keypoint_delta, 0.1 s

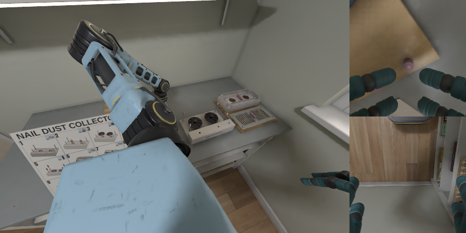R 349 304 8, 0 100 0, -30 0 95, 112, tips 19 -66 131, 19 66 131, -19 66 131, -19 -66 131. L -92 547 441, -9 96 -28, 94 0 -33, 22, tips 19 19 109, 19 -19 109, -19 -19 109, -19 19 109. Base. Head 72 49. Camera 579, 0 75 66, 100 0 0

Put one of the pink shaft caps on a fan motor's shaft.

R500500500500500500500500500 L498508495495500502503499499t500500500i500500500m500500501r500501500 B500500500
